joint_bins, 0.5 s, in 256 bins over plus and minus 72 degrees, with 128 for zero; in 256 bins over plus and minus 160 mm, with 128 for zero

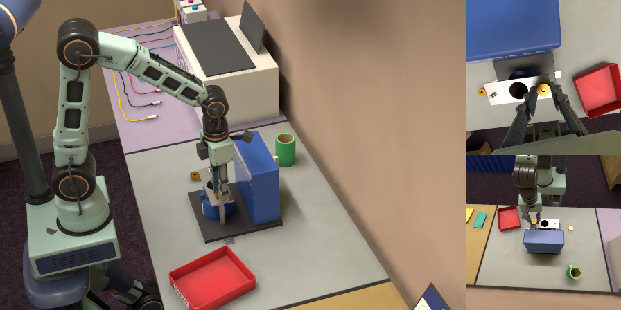R joints 6 7 0 123 0 50 168, 393 -37 139, -1 0 -100, 12 -99 0, 31. Torso joints 332. Base. Camera 110 -1371 1279, 19 78 -60, 96 -27 -5

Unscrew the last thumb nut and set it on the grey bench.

131 128 131 128 127 128 88 0 128 128 128 128
